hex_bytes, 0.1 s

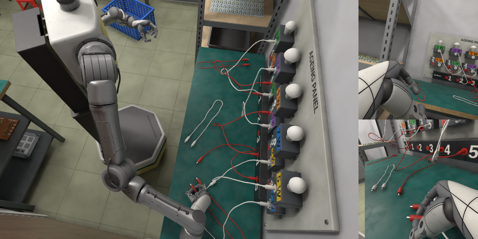R 41 1049 167, -34 75 57, 86 0 51, 0, tips 18 40 122, 19 63 123, 7 48 68, -11 47 60. L -173 928 981, 48 52 -71, -86 42 -27, 11, tips 17 -32 122, 18 -70 124, 7 -47 80, -11 -44 71. Base. Camera 1868, -2 90 45, 100 2 0

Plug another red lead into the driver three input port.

8587D87077C2800849FFF800800800800800800800800800800800800800800800800800800E47800800800800800800800800800800800800800800800
